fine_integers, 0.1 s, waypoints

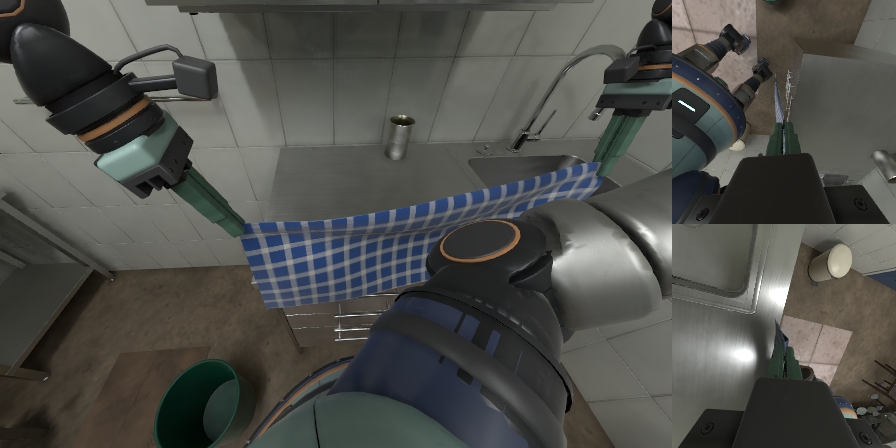R -34 -642 1160, -24 17 -96, -78 55 29, 3. L 327 -116 1173, -20 -25 -95, 83 -56 -3, 2. Head -48 48. Camera 92 -58 1396, 45 -50 -74, -74 -67 0
-3385,-64180,115986,13723,-26416,-3954,280,32742,-11637,117261,26250,14084,-4504,243,-8393,8388

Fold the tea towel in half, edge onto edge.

-3057,-64550,114986,13425,-25897,-4401,232,33074,-12009,116261,26271,14098,-4533,213,-8341,8367
